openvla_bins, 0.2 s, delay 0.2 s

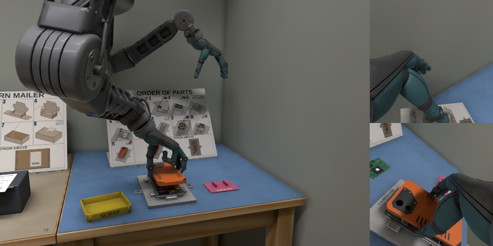R -60 142 861, -1 98 20, 94 -6 33, 72, tips 16 5 126, 23 93 127, 6 93 125, -10 43 56. L 98 -180 1092, -1 98 20, -95 5 -30, 96, tips 15 12 123, 21 -106 124, 4 -106 125, -13 -107 122. Base. Camera 368, 1 -98 -20

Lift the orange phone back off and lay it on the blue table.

141 125 141 128 100 122 155 127 123 129 128 131 128 128 129 128 128 128 128 128 128 128 128 128 128 255 128 128 128 128 128 128 128 128 128 128 128 128 128 128 128
